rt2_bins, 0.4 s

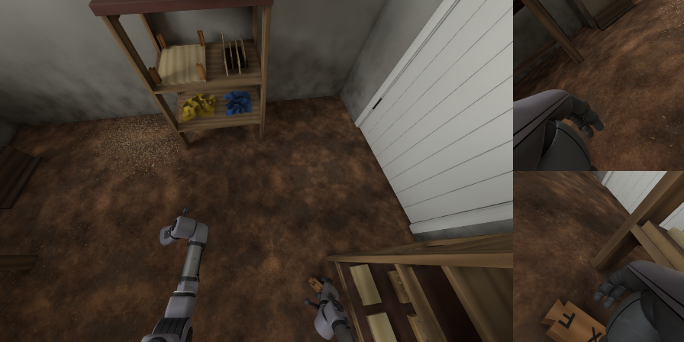R 86 -329 50, 0 0 -100, 76 -65 0, 65, tips 15 8 124, 24 88 126, 5 87 125, -11 40 66, -27 37 60. L 330 385 231, 0 0 -100, 12 -99 0, 66, tips 15 -6 124, 24 -87 125, 5 -87 125, -11 -40 66, -27 -38 59. Base. Head 0 63. Camera 223 0 1107, 45 0 -89, 0 -100 0

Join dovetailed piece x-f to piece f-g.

0 129 128 108 128 128 128 145 128 137 128 127 118 128 128 118 128 128 128 128 128 128 128 128 128 128 128 128 128 80 128 128 128 128 128 128 128 128 128 128 128 128 128 128 128 128 128 128 128 128
